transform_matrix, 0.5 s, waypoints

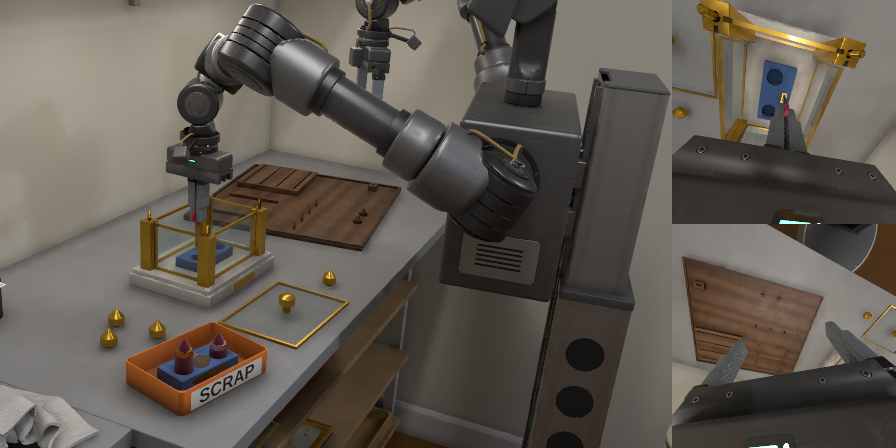R 366 -285 1082, 0 0 -100, -46 89 0, 110. L 581 84 918, 0 -1 -100, 98 -19 0, 3. Base. Camera 40 1338 1423, 21 -91 -35, -96 -25 8
right matrix: -0.887 -0.462 0.000 0.366 -0.461 0.887 0.005 -0.285 -0.002 0.004 -1.000 1.082; gripper: 0.110
left matrix: 0.192 0.981 0.000 0.581 0.981 -0.192 -0.005 0.084 -0.005 0.001 -1.000 0.918; gripper: 0.003
base: 0.000 0.000 0.000

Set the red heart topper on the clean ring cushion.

right matrix: -0.887 -0.461 0.000 0.367 -0.461 0.887 0.005 -0.285 -0.002 0.004 -1.000 1.083
left matrix: 0.194 0.981 0.000 0.581 0.981 -0.194 -0.006 0.085 -0.005 0.001 -1.000 0.905; gripper: 0.000
base: 0.000 0.000 0.001
